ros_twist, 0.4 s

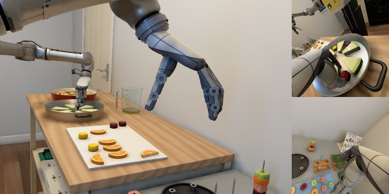R 502 -662 273, 0 0 -100, 71 -71 0, 104, tips 9 -10 133, 25 112 135, 7 113 135, -11 113 131. L 605 398 49, 0 0 -100, 49 87 0, 22, tips 14 -25 134, 16 -77 135, 7 -48 68, -11 -47 60. Base. Camera 187 -1065 385, 49 85 -19, 87 -49 7

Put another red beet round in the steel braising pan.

right_twist: {linear: {x: -0.001, y: 0.001, z: 0.001}, angular: {x: 0.00, y: 0.00, z: 0.00}}
right_gripper: {position: 0.104}
right_thumb: {thumb_x: 0.000, thumb_y: 0.000, thumb_z: 0.000}
right_index: {index_x: 0.000, index_y: 0.000, index_z: 0.000}
right_middle: {middle_x: 0.000, middle_y: 0.000, middle_z: 0.000}
right_ring: {ring_x: 0.000, ring_y: 0.000, ring_z: 0.000}
left_twist: {linear: {x: 0.016, y: -0.142, z: 0.121}, angular: {x: 0.00, y: 0.00, z: 0.02}}
left_gripper: {position: 0.026}
left_thumb: {thumb_x: 0.000, thumb_y: 0.005, thumb_z: 0.000}
left_index: {index_x: 0.000, index_y: -0.002, index_z: 0.000}
left_middle: {middle_x: 0.000, middle_y: 0.001, middle_z: 0.025}
left_ring: {ring_x: 0.000, ring_y: 0.008, ring_z: 0.022}
cmd_vel: {linear: {x: 0.000, y: 0.000}, angular: {z: 0.000}}
